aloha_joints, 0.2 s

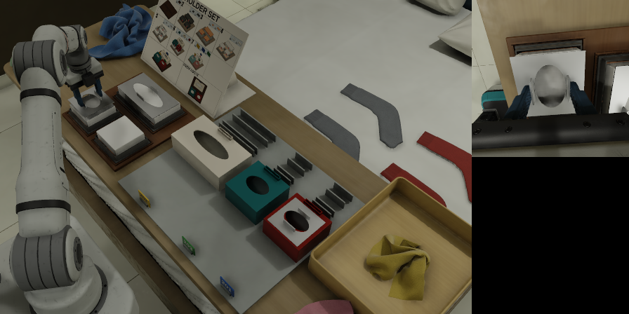R joints -57 58 65 0 57 -34, 432 580 91, -1 0 -100, 100 1 -1, 57. Torso joints 537. Camera 32 -579 1145, 43 49 -76, 76 -66 0
[-1.000, 1.015, 1.135, 0.003, 0.998, -0.587, 0.52, 0.537]

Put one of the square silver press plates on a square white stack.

[-1.000, 1.030, 1.133, 0.003, 0.986, -0.587, 0.40, 0.537]
